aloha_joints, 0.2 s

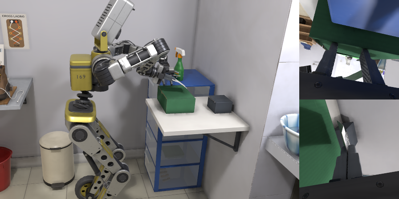R joints 116 -4 -120 112 -139 89 40, 476 46 177, 94 -1 -34, 34 0 94, 0. L joints 87 57 -97 88 -37 59 -80, 479 161 110, -1 -81 -58, 100 -2 0, 40. Torso joints 343. Base. Camera -43 -1597 722, 21 90 -37, 98 -21 5
[1.513, 0.991, -1.701, 1.534, -0.647, 1.036, -1.399, 0.36, 2.024, -0.077, -2.087, 1.962, -2.429, 1.561, 0.692, 0.00, 0.343, 0.000, 0.000, 0.000]

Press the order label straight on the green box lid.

[1.555, 0.988, -1.717, 1.551, -0.691, 1.042, -1.346, 0.36, 2.003, -0.087, -2.104, 1.957, -2.447, 1.565, 0.708, 0.00, 0.343, 0.000, 0.000, 0.000]
